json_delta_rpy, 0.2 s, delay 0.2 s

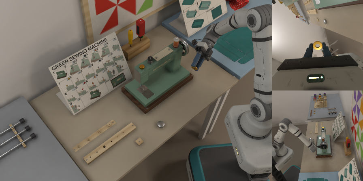R 316 -299 1001, 57 74 -37, -51 -4 -86, 32. Base. Camera 722 653 2079, -6 -61 -79, -100 10 0

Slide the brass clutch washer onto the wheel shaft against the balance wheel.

{"arm": {"position": {"x": -10.8, "y": -47.8, "z": -5.6}, "rotation": {"roll": 0.2, "pitch": -7.0, "yaw": -2.3}, "grip": 0.00}}
